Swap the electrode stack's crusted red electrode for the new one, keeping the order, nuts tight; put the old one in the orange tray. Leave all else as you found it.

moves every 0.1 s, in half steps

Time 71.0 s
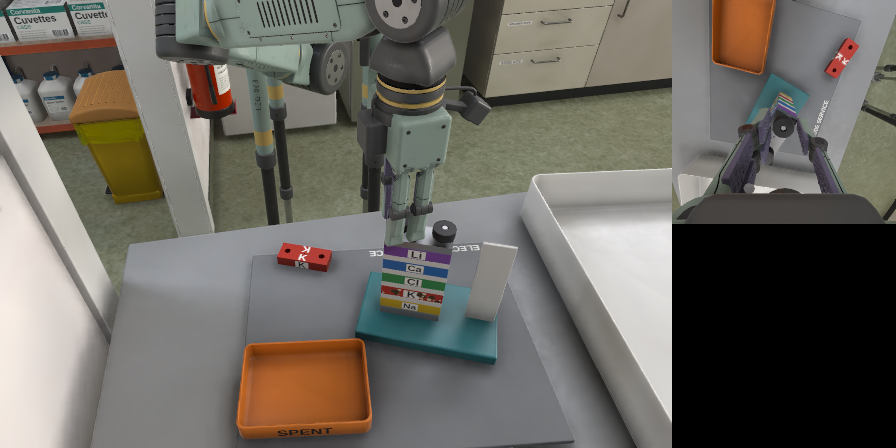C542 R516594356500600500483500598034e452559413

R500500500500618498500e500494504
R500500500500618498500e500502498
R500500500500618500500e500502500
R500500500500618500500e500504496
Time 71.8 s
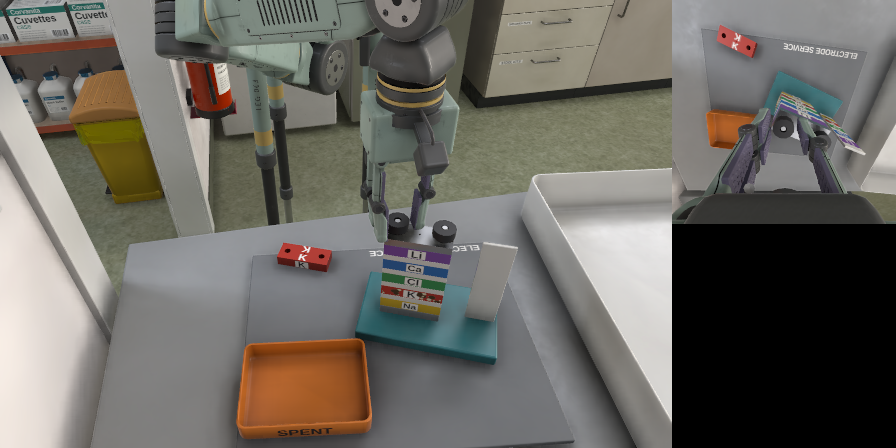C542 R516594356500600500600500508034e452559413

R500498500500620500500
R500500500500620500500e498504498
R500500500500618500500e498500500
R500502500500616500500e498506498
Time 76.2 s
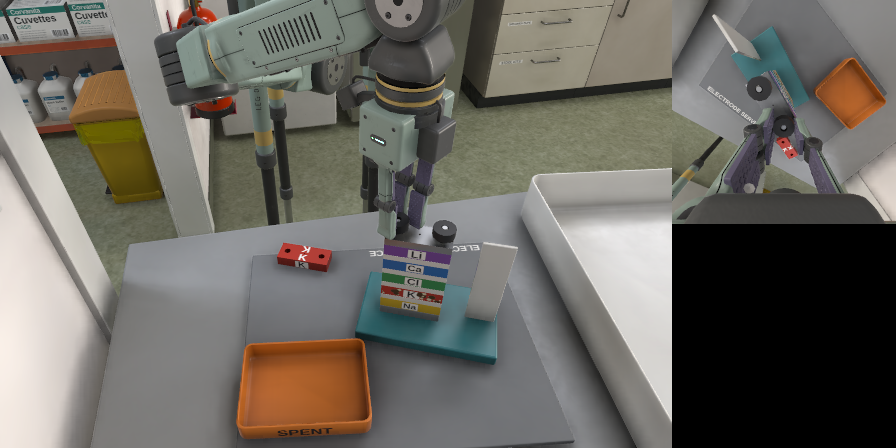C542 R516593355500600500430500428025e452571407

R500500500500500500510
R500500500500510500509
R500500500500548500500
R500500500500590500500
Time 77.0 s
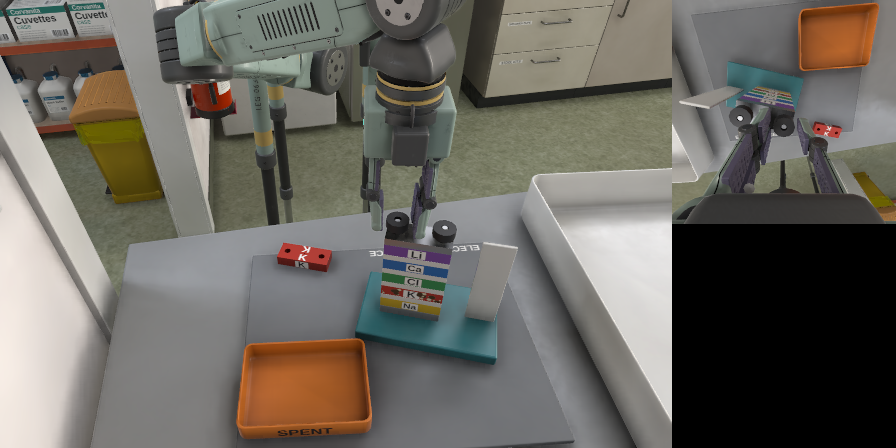C542 R516593356500600500401500514034e452565410

R500500500500618498500
R500500500500618498500
R500500500500618500500
R500500500500620500500e501486506
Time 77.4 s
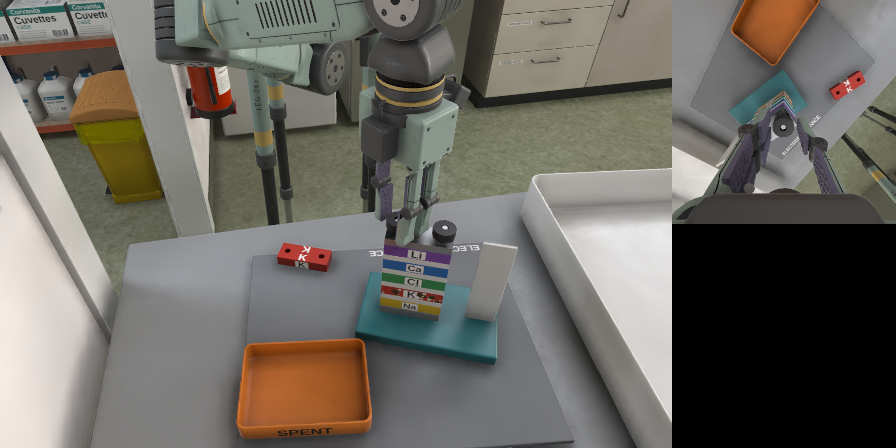C542 R516593356500600500436500576034e452560413

R500500500500618500500
R500500500500616500500e498504498
R500500500500620500500
R502500500500616500500e500504498
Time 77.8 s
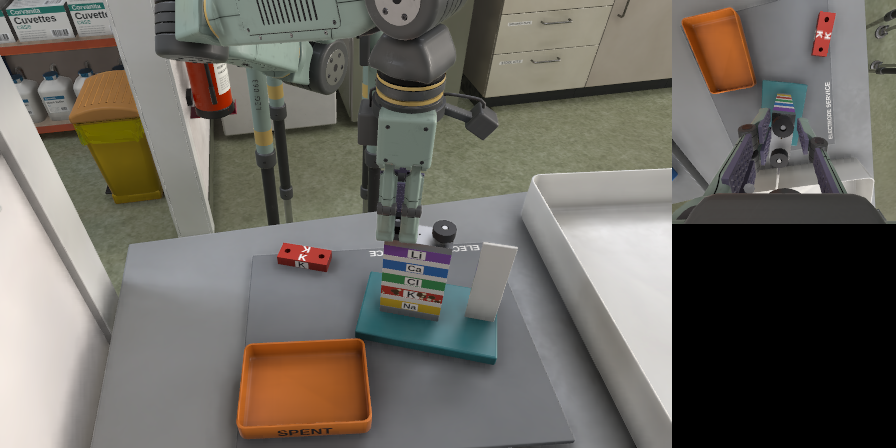C542 R516593356500600500524500597034e452559413

R500500500500618500500e500502500
R500500500500618500500e498508498
R500500500500616500500e500500500
R502500500500618500500e500496504
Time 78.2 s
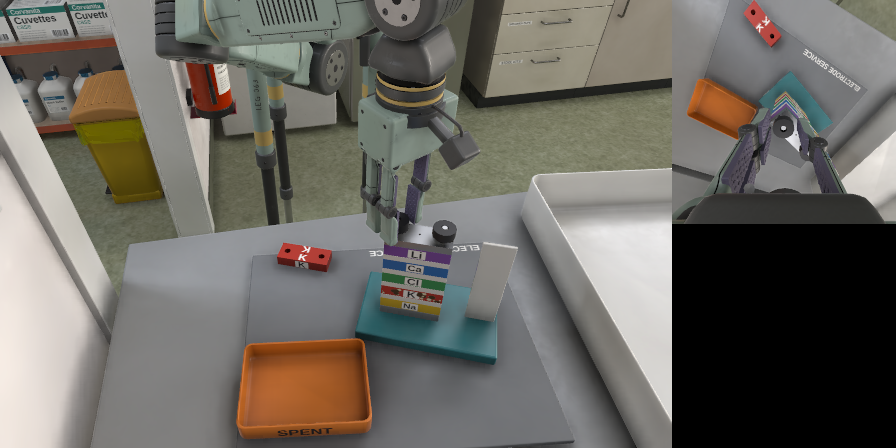C542 R516593356500600500588500547034e452559413

R500500500500618500500e500500500
R500500500500618500500e500500500
R500500498500620500500e498504500
R500500498500618500500
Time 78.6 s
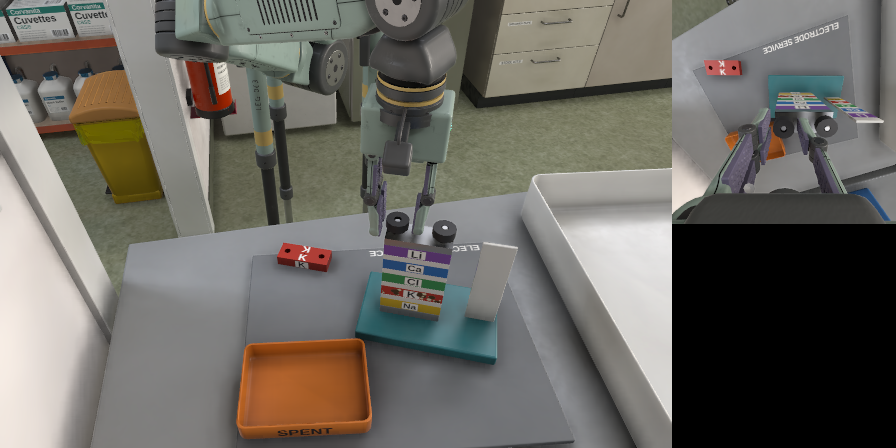C542 R516593356500600500597500476034e452559413

R500500500500618500500e498504500
R498500500500618500500
R500500500500618500500e499508496
R500498500500618500500e500502500
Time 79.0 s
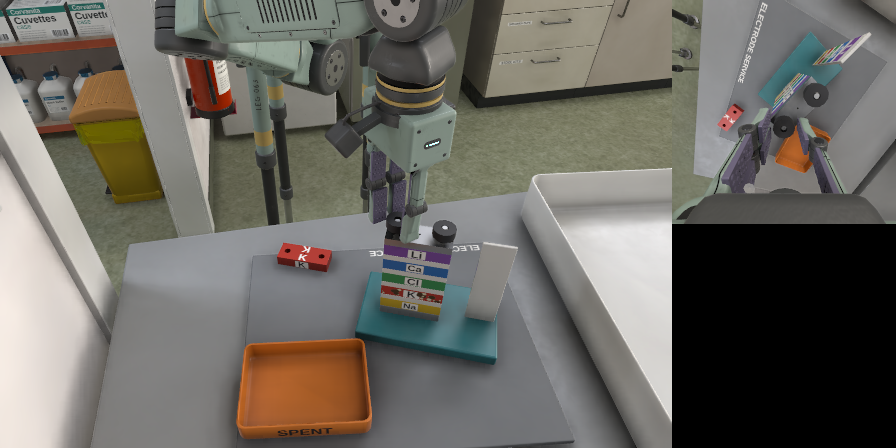C542 R516593355500600500538500407034e452558413

R500500500500618500500
R498500500500612500500
R498500500500572500500
R500500500500528500480
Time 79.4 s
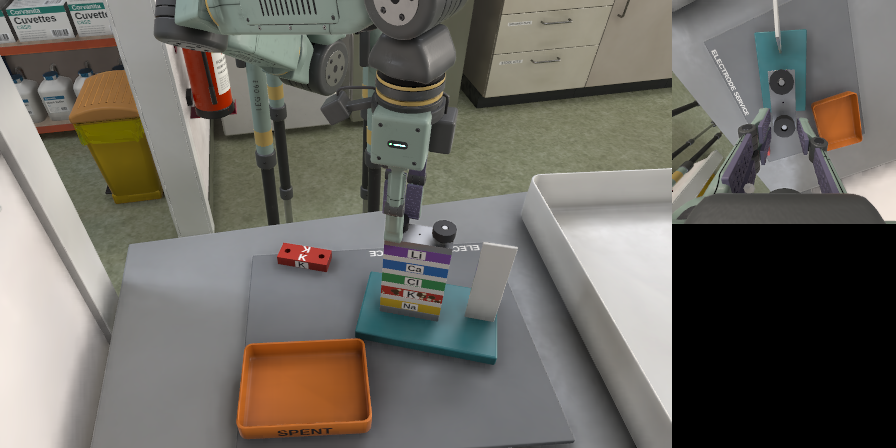C542 R516593355500600500470500404034e452555415

R500500500500504500500
R502500500500490500500
R500500500500450500500
R502500500500410500500
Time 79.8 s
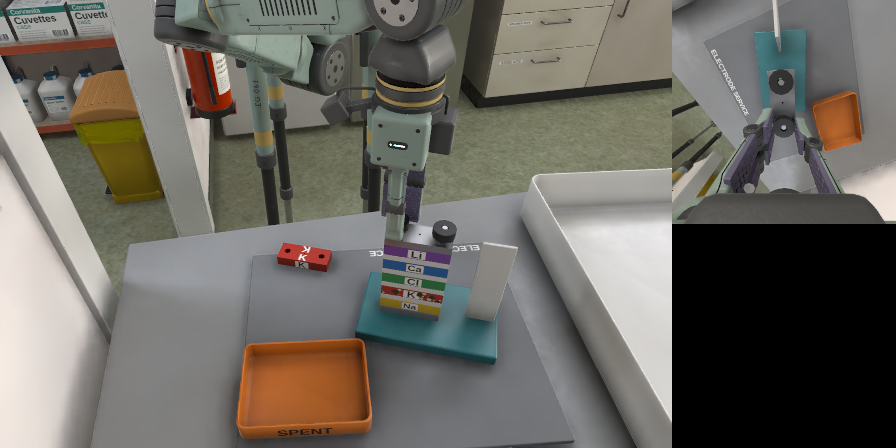C542 R516593355500600500478500402026e452556415

R502500500500386500500
R502500500500382500500
R502500500500382500500
R502500502500380500500e499534480
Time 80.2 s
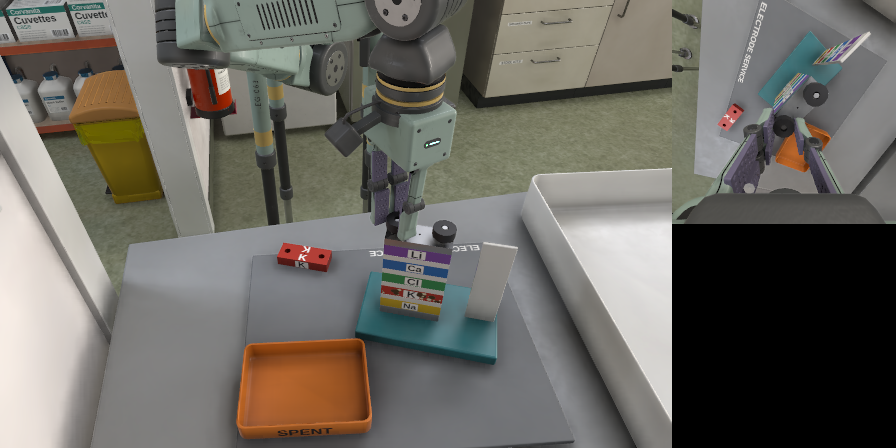C542 R516593355500600500547500412025e452562412

R502500502500382500500
R502500502500382500500
R502500502500380500500
R502500502500384500500e501510494
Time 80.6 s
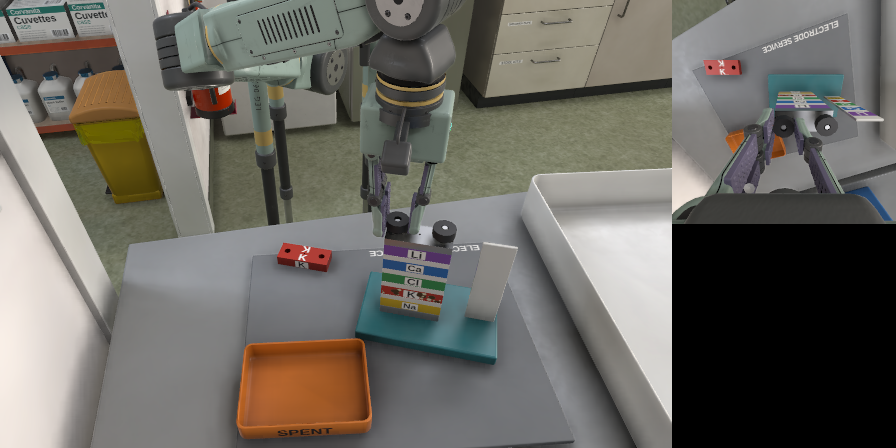C542 R516593355500600500599500486025e452567408

R500500502500382500500e500500500
R500500502500380500500
R500500502500382500500e500502500
R500500502500380500500e500496502
